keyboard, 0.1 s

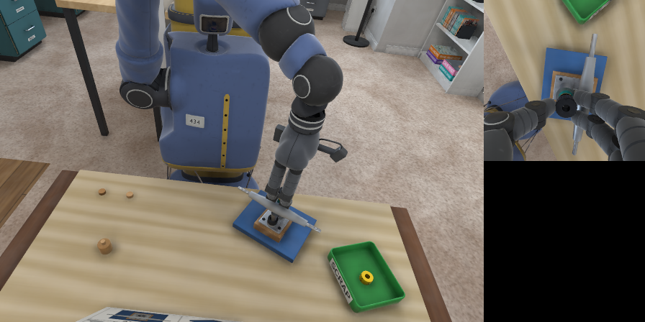R 136 489 430, 0 100 1, -48 1 -88, 21, tips 0 -23 177, 15 22 178, -15 21 179. Camera 625, 6 69 72, 100 -8 0

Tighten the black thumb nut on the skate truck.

> x16 thumb 0 5 -2 index 0 -4 -1 middle 0 -3 -1
